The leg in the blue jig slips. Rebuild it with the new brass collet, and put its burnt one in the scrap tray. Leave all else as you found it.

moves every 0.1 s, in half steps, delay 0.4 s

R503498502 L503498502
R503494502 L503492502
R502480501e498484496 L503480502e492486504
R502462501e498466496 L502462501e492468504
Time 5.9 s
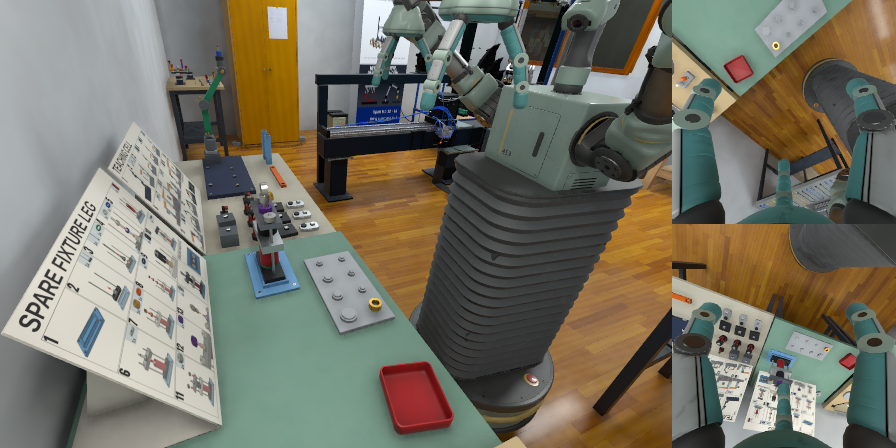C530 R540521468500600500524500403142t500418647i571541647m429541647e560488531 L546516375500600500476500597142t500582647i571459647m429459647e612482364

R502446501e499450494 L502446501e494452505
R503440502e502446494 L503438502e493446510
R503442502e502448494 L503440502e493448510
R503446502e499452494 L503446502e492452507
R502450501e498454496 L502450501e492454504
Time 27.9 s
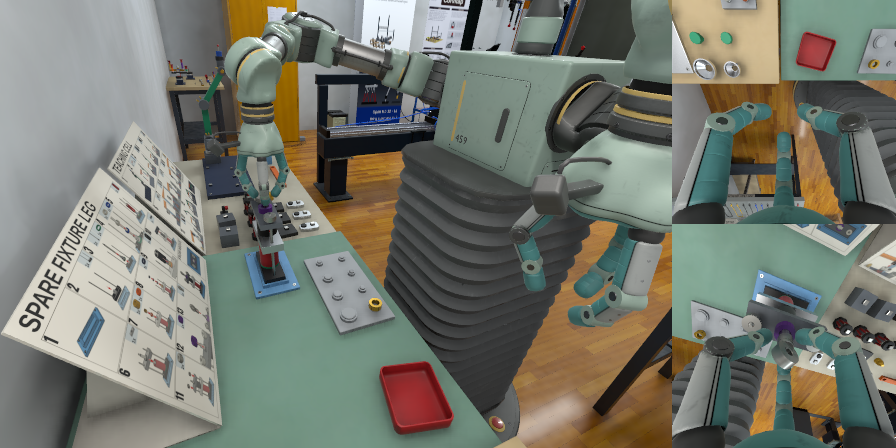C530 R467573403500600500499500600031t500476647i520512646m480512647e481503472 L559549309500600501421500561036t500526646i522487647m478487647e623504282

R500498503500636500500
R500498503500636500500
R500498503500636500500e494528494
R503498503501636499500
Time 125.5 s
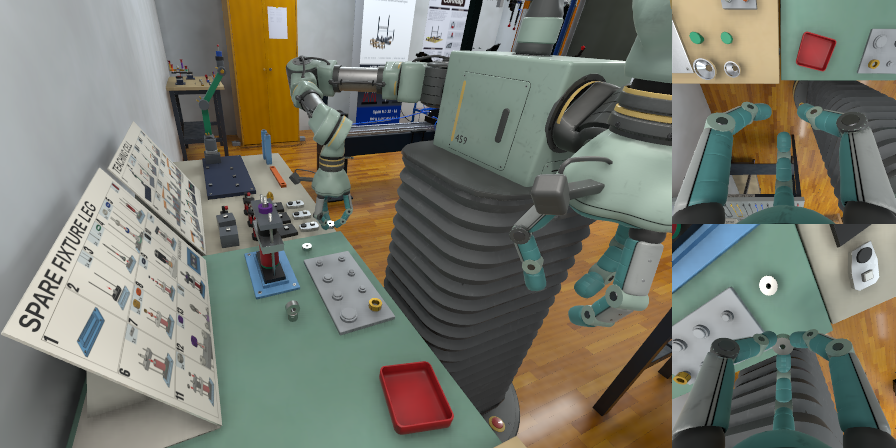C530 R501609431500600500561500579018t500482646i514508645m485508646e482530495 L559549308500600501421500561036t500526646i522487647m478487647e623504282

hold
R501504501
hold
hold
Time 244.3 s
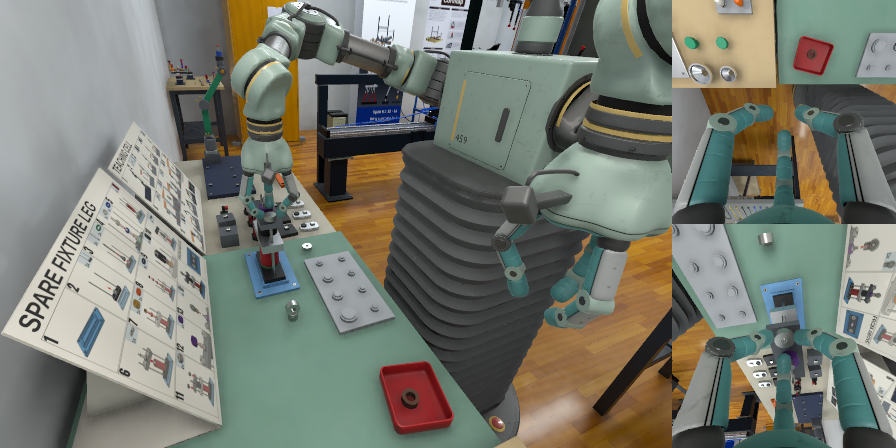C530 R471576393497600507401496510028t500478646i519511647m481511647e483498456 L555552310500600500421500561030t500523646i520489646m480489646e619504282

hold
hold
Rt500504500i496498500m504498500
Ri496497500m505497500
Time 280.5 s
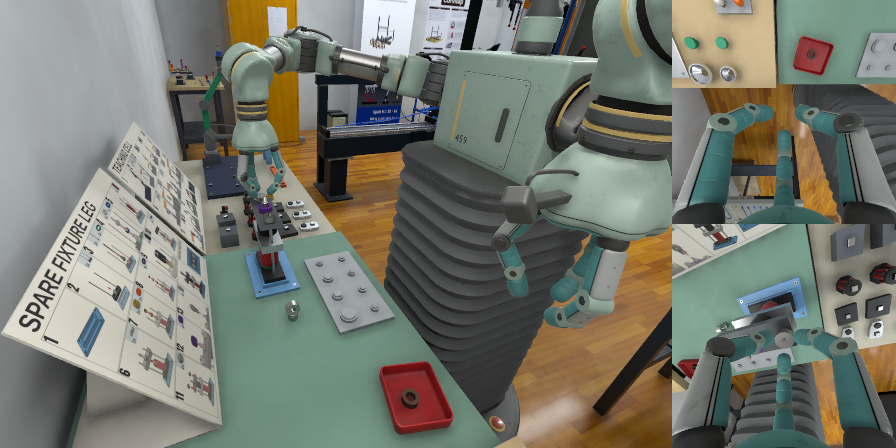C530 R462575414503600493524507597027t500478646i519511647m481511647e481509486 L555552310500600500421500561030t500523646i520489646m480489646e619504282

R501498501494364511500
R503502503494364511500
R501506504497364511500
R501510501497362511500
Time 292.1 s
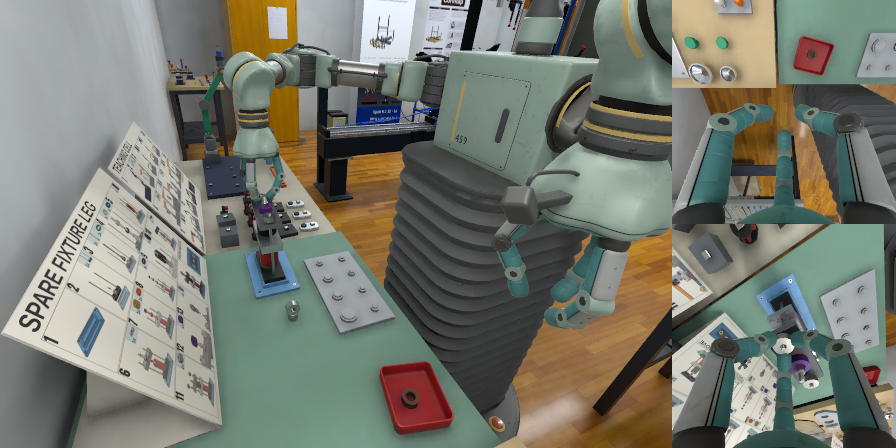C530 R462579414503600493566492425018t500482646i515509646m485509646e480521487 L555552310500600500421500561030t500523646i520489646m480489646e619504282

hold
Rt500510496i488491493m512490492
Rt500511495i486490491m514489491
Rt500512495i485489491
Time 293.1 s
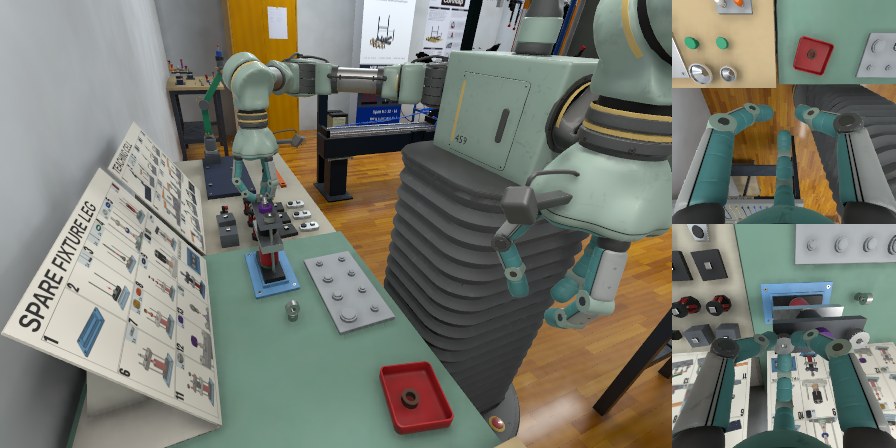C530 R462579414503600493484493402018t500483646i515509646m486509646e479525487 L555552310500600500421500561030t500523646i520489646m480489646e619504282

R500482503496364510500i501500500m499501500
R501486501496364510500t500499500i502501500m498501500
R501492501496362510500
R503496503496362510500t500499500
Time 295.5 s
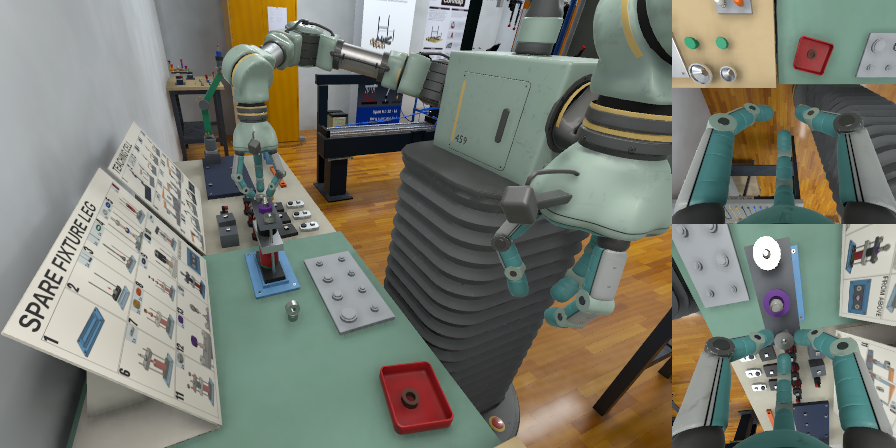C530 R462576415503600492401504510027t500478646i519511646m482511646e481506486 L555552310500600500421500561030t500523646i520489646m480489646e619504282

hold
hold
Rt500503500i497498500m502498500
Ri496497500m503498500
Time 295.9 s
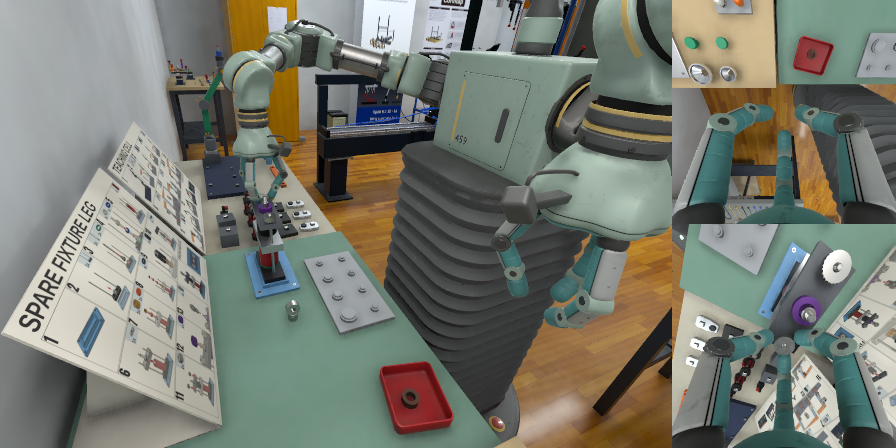C530 R462579415503600493408500461027t500478646i519511646m482511646e481506485 L555552310500600500421500561030t500523646i520489646m480489646e619504282

Rt500504500
Rt500504500i497498500m503498500
Rt500501500i497498499m502499499
Rt500506497i490494495m509495496
Rt500511494i484491490m515491491
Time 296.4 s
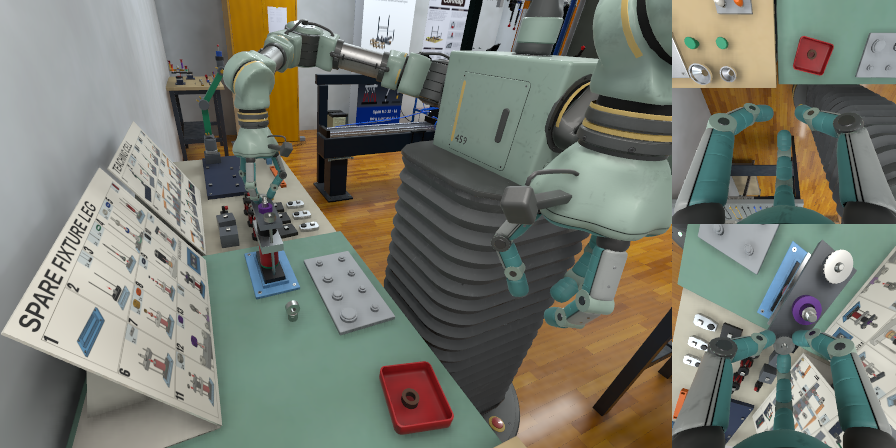C530 R462578415503600492408499461021t500481646i516509647m484509646e481506485 L555552310500600500421500561030t500523646i520489646m480489646e619504282

Rt500512493i482490489m517491490
R503496503500506500500t500512494i483490490m516492491
R503496503501544496500t500511495
R503496503502588493500
R501496501502622490500
R501496501504632490500
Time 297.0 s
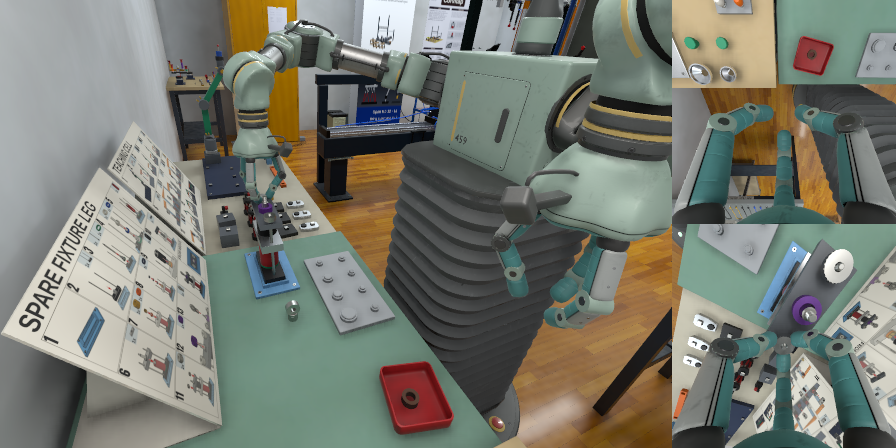C530 R462579415503600493408500462018t500483645i515509646m485508645e481506485 L555552310500600500421500561030t500523646i520489646m480489646e619504282

R501496501504632490500
R501496501504632490500
R501496501503632492500
R503496503502632490500
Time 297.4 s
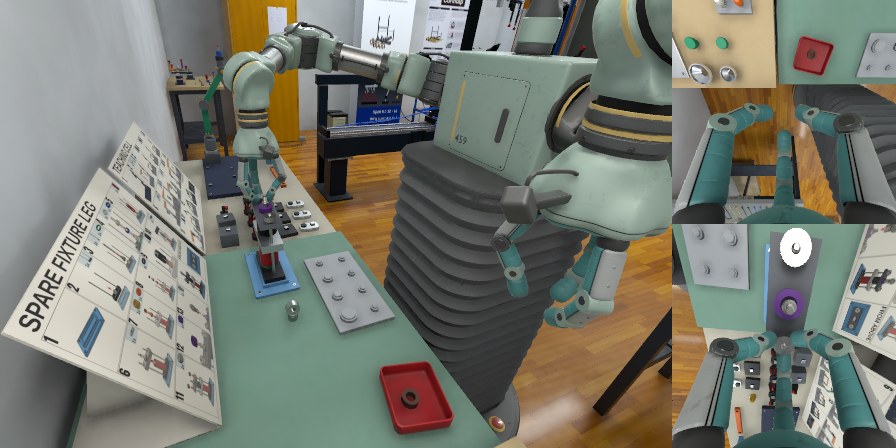C530 R462579415503600492403505524018t500482646i515508646m486508645e481507486 L555552310500600500421500562030t500523646i520489646m480489646e619504282

R503496503503632489500
R503496503503632489500
R501496501504634490500
R501496501504634490500t500513494i483493491m514492492
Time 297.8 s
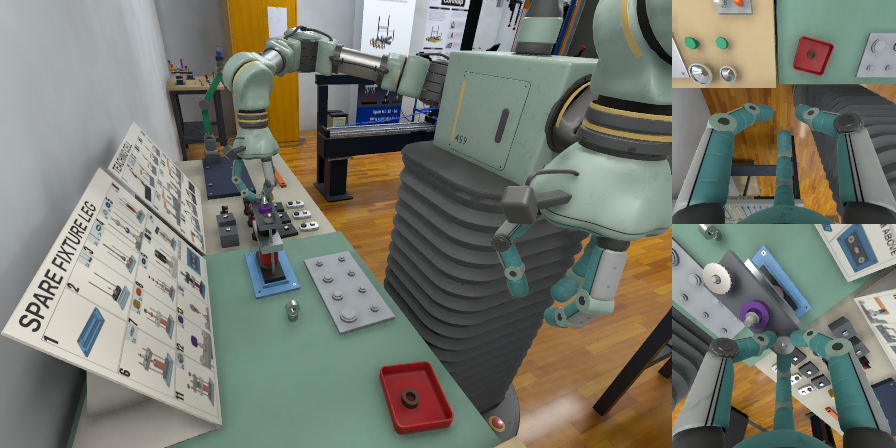C530 R462579415503600493452508587018t500482646i515508646m486508645e481510486 L555552310500600500421500561030t500523646i520489646m480489646e619504282

R501496501504632490500
R501498504503632489500
R503498503503632489500
R503498503504634490500t500512494i484491491m516493491
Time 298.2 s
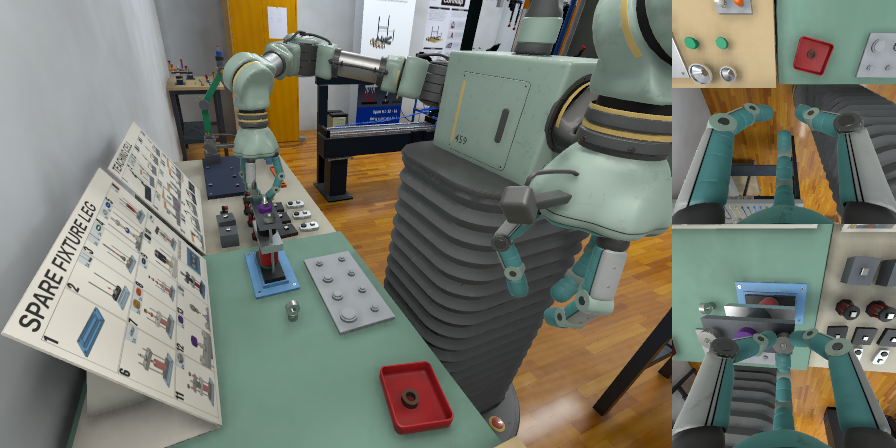C530 R462579415503600493533506594018t500482646i515508646m485508646e480513486 L555552310500600500421500561030t500523646i520489646m480489646e619504282

R503496503504632490500e499512499
R503496503504632490500
R501496504503632492500
R501498504504632490500
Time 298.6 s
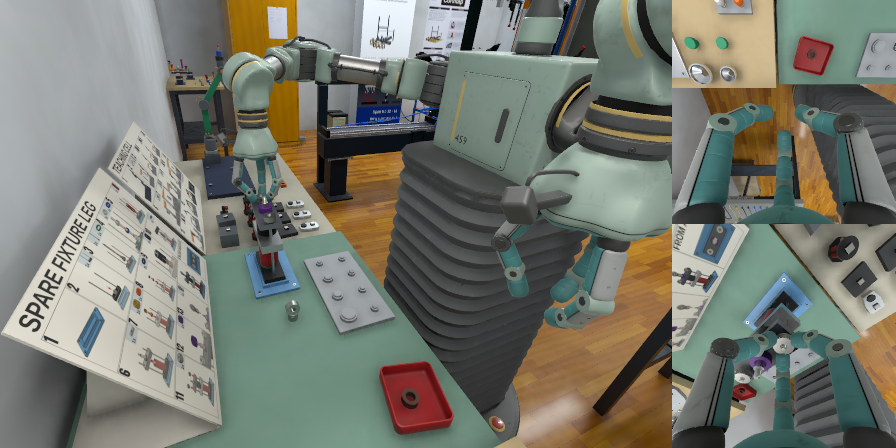C530 R462579414503600493592500540018t500482646i514509645m484508646e480516487 L555552310500600500421500561030t500523646i520489646m480489646e619504282

R503498503503634489500
R501498501503632489500
R503498503503624492500
R503496503503612492500
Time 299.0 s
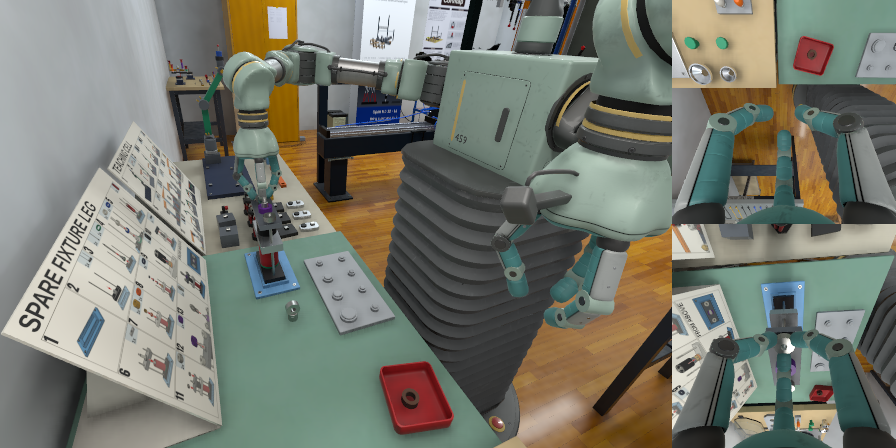C530 R462579415503600493592495460018t500483645i514509646m485508646e480519487 L555552310500600500421500561030t500523646i520489646m480489646e619504282

R503496503502600493500
R501496501502590493500
R501498501503572494500
R501496501501554496500
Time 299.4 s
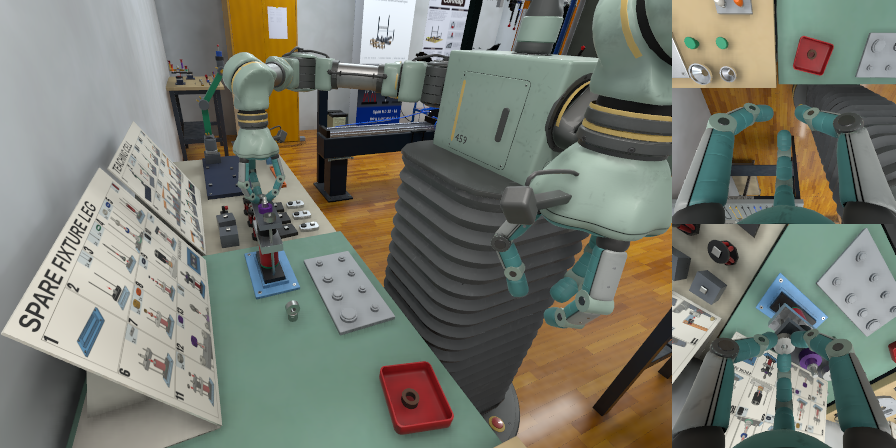C530 R462579415503600493537492407018t500483645i515509646m485509646e480523487 L555552310500600500421500561030t500523646i520489646m480489646e619504282

R503496503500532497500
hold
hold
hold
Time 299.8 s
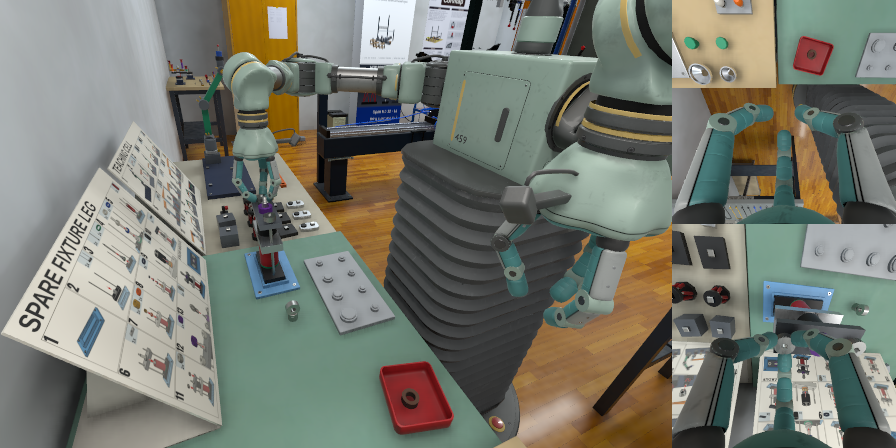C530 R462579415503600493489493401018t500483645i516508646m486509646e479525487 L555552310500600500421500561030t500523646i520489646m480489646e619504282

Rt500510495i482492490m515490491
hold
Rt500505498i490496496m508495496
Rt500501500i500499500m500501500
Rt500499500i501501500m499501500
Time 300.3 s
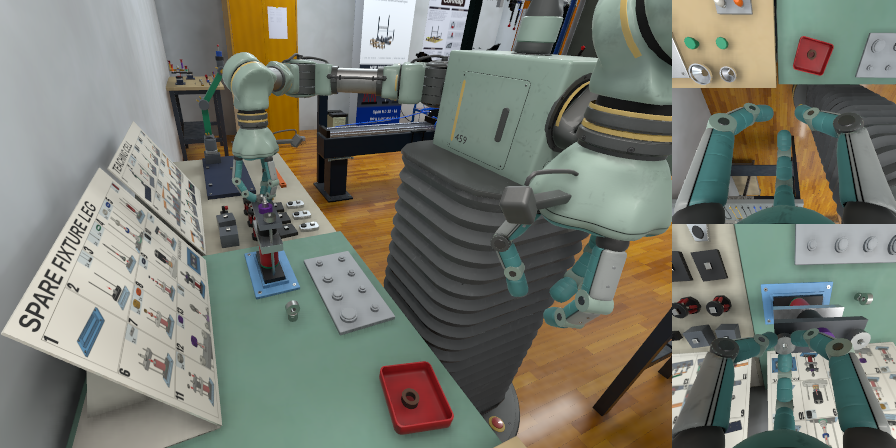C530 R462579415503600492483493402018t500483645i516508646m486509646e479526487 L555552310500600500421500561030t500523646i520489646m480489646e619504282

Rt500497500i502501500m498501500
Ri502501499
hold
Rt500500499
hold
R501486501503500503500
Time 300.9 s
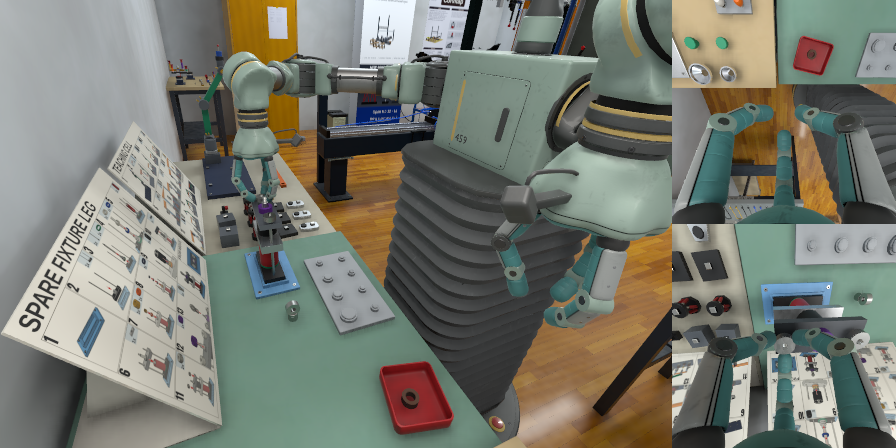C530 R462579415503600492483493402025t500480645i518510646m483511646e480526487 L555552310500600500421500561030t500523646i520489646m480489646e619504282

R501466501507500504500
R503442500510498504500
R503426497510494504500t500499501i501501500m498501500
R509432486510470504500t500498501m497501500
R518450466506428503500t500497502i501501501
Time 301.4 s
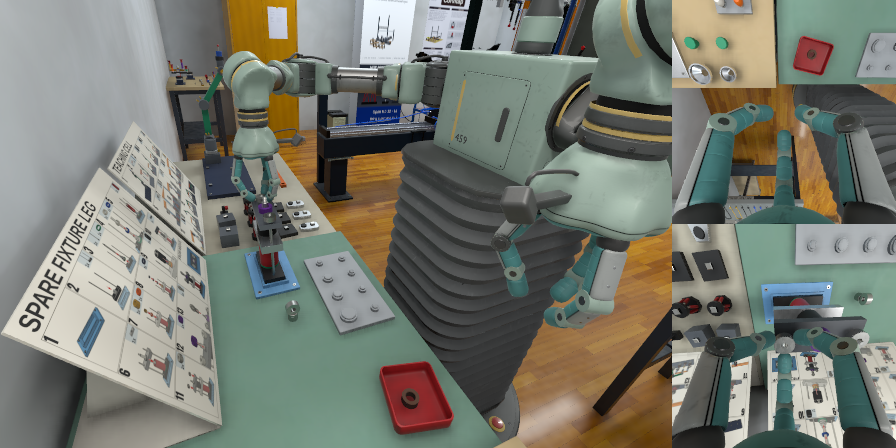C530 R462577415502600494483495402025t500480645i519510646m483511646e479524486 L555552310500600500421500561030t500523646i520489646m480489646e619504282

R525474451501392501500
R529492441500374500500
R531504440500370500500
R531508440500368500500
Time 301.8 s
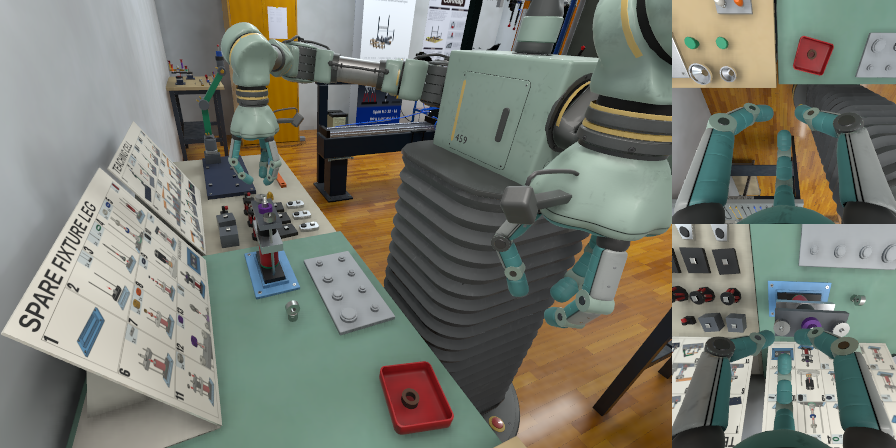C530 R463565412500600500501500400029t500478646i520511646m481512646e479514481 L555552310500600500421500561030t500523646i520489646m480489646e619504282

R531508440499368501500
R532506441499366501500
R532508441500368500500
R531508443500368500500
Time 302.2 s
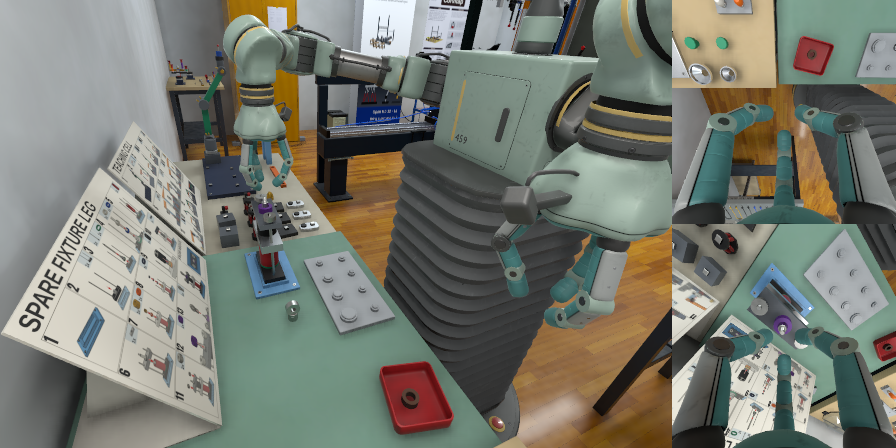C530 R468565401500600500573500431030t500477647i520511647m480512646e479509471 L555552310500600500421500561030t500523646i520489646m480489646e619504282

R529512441500368500500
R531514440497368500500
R531524440499368499500
R529532441500368500500
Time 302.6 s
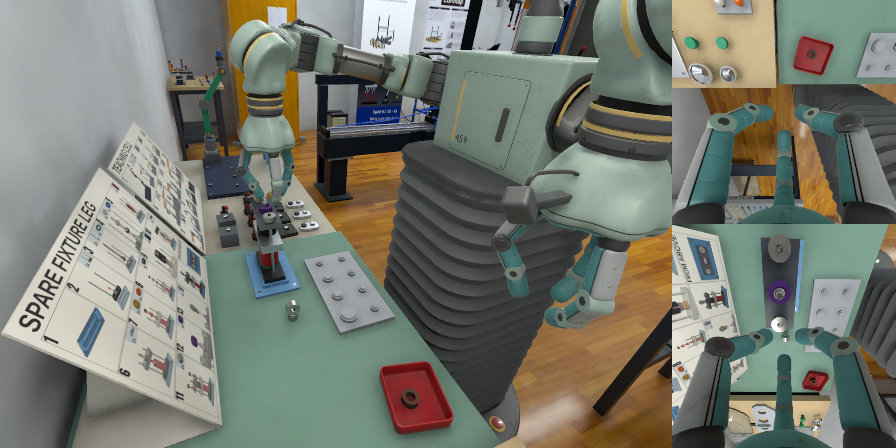C530 R474567390500600501600500507030t500477647i520511647m480512646e480506460 L555552310500600500421500561030t500523646i520489646m480489646e619504282

R528548443500372500500
R528562445499380501500
R524574455497398500500
R519580468497424500500
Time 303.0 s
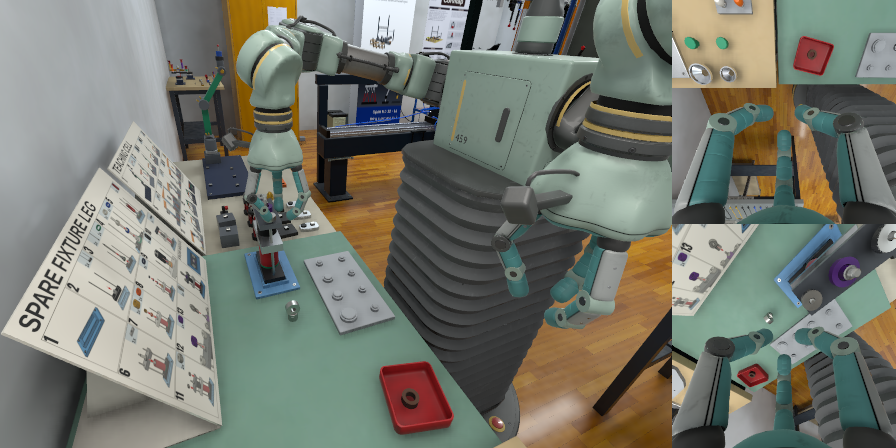C530 R479572378500600500562499578030t500477647i520511647m480512646e483506448 L555552310500600500421500561030t500523646i520489646m480489646e619504282

R510580482499450501500
R507578490499472501500
R504570499
R503558500500496500500
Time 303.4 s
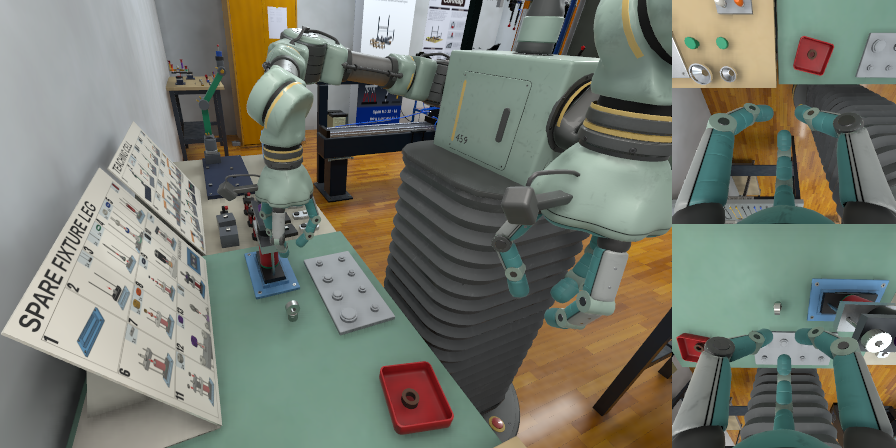C530 R483584369500600500501500600030t500477647i520511647m480512646e485512439 L555552310500600500421500561030t500523646i520489646m480489646e619504282

R501540501
R501520501
hold
R501498504
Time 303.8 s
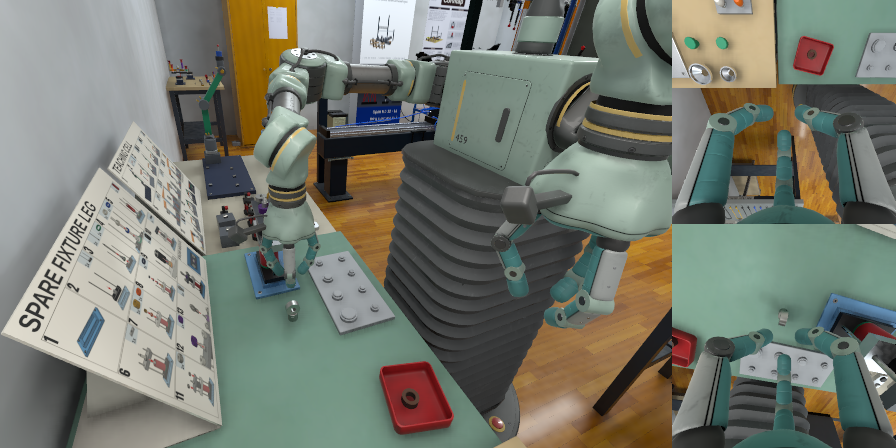C530 R484598368500600500488500599030t500477647i520511647m480512646e485521436 L555552310500600500421500562030t500523646i520489646m480489646e619504282

hold
hold
hold
hold
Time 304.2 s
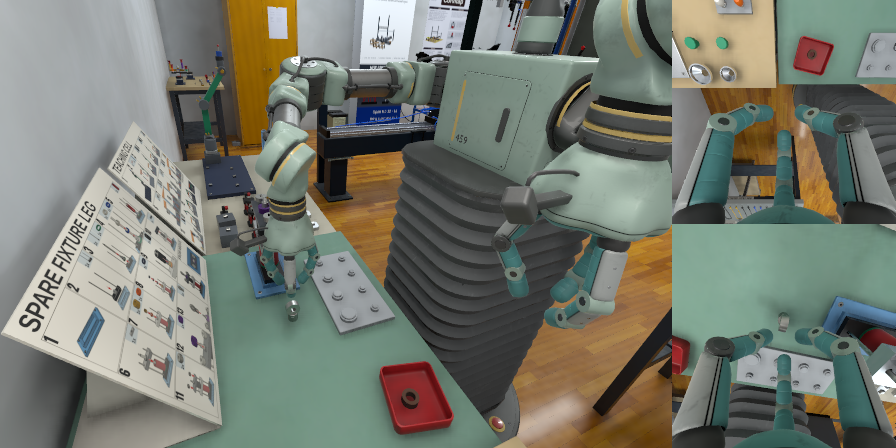C530 R484601367500600500488500599030t500477647i520511647m480512646e485522435 L555552310500600500421500561030t500523646i520489646m480489646e619504282

R503514503t500497500i502502500m497501501
R503532503
R504548501m498501500
R501552501
R503554503
R503554503
